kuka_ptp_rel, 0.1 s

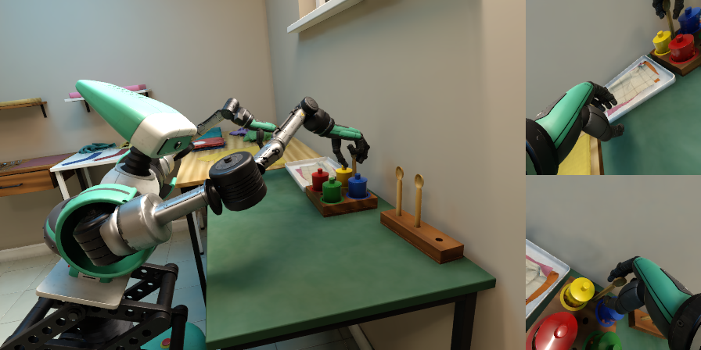R joints 133 11 -85 62 61 -74 54, 774 9 906, 21 1 -98, 98 1 21, 28, tips 15 25 124, 24 68 125, 7 69 125, -10 41 65, -21 39 58. L joints 125 77 -68 120 76 -78 40, 587 284 902, 18 -1 -98, -98 5 -18, 41, tips 14 -19 124, 21 -75 125, 4 -75 126, -13 -75 122, -28 -77 109. Torso joints 32. Base. Camera 397 -838 1189, 12 94 -31, 98 -16 -11

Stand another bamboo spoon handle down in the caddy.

L: GRIP(41.1)
